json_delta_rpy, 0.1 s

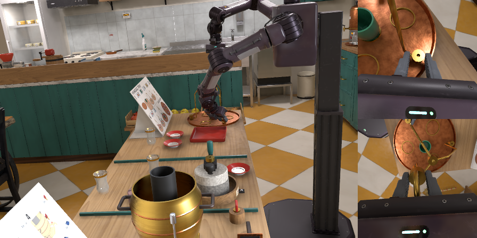R 464 -247 327, 1 0 -100, 99 15 1, 32. L 423 -124 36, -29 -64 -71, -91 41 0, 29. Base. Camera 88 1716 651, 29 -91 -30, -96 -28 -10

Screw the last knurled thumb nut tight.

{"right": {"position": {"x": -0.1, "y": 0.3, "z": 0.1}, "grip": 0.20}, "left": {"position": {"x": -2.0, "y": -0.2, "z": -0.6}, "rotation": {"roll": 0.3, "pitch": -0.1, "yaw": 10.0}}}
